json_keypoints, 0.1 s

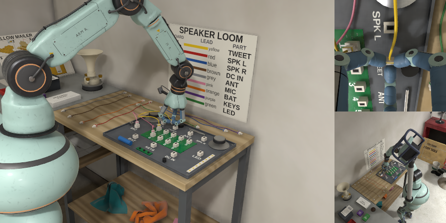R 520 -99 29, 0 18 -98, 86 -49 -9, 7, tips 0 -14 132, 10 7 132, -8 5 130. Base. Camera -412 -900 603, 69 61 -39, 67 -74 2
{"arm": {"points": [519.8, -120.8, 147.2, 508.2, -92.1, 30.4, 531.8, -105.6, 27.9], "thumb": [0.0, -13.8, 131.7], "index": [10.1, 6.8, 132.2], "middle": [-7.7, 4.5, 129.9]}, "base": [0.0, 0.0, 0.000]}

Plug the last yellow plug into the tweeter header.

{"arm": {"points": [519.9, -123.4, 137.0, 511.4, -95.9, 20.1, 528.7, -105.7, 18.3], "thumb": [0.0, -7.7, 127.6], "index": [0.1, -2.2, 122.2], "middle": [-5.6, 4.5, 130.6]}, "base": [0.0, -0.1, 0.000]}
